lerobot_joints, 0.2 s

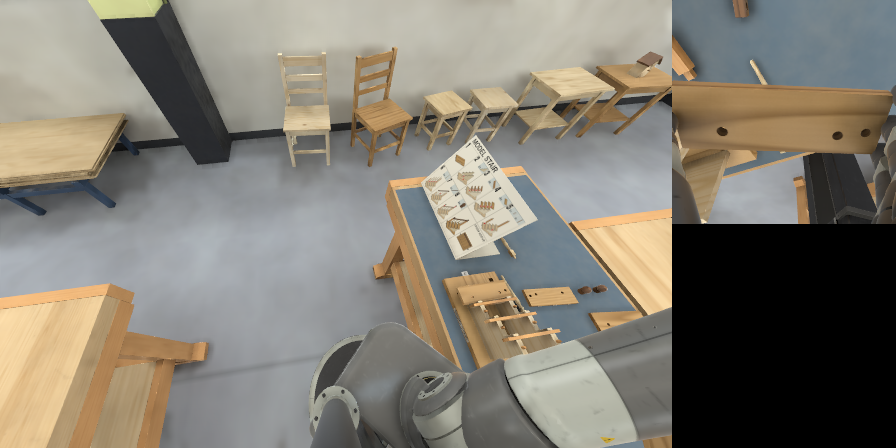R joints 19 39 -56 107 16 72 48, 296 -432 211, -4 10 -99, -94 -35 0, 152, tips 0 -100 171, 30 94 176, 0 94 176, -30 94 176. Torso joints 871. Base. Camera -5 199 867, 42 33 -84, 62 -78 0
{"j1.pos": 19.4, "j2.pos": 39.3, "j3.pos": -55.6, "j4.pos": 106.6, "j5.pos": 16.4, "j6.pos": 72.4, "j7.pos": 48.4, "grip.pos": 100, "thumb_x.pos": 0.0, "thumb_y.pos": -100.4, "thumb_z.pos": 171.5, "index_x.pos": 30.3, "index_y.pos": 94.5, "index_z.pos": 175.9, "middle_x.pos": 0.0, "middle_y.pos": 94.5, "middle_z.pos": 175.9, "ring_x.pos": -30.3, "ring_y.pos": 94.5, "ring_z.pos": 175.9, "t1.pos": 871.4, "forward.pos": 0.0, "left.pos": 0.0, "turn_left.pos": 0.0}

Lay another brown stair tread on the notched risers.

{"j1.pos": 15.1, "j2.pos": 35.8, "j3.pos": -53.2, "j4.pos": 107.9, "j5.pos": 12.7, "j6.pos": 72.1, "j7.pos": 43.2, "grip.pos": 100, "thumb_x.pos": 0.0, "thumb_y.pos": -84.3, "thumb_z.pos": 178.5, "index_x.pos": 30.3, "index_y.pos": 85.2, "index_z.pos": 179.5, "middle_x.pos": 0.0, "middle_y.pos": 85.2, "middle_z.pos": 179.5, "ring_x.pos": -30.3, "ring_y.pos": 86.0, "ring_z.pos": 179.2, "t1.pos": 871.5, "forward.pos": 0.2, "left.pos": 0.0, "turn_left.pos": 0.0}
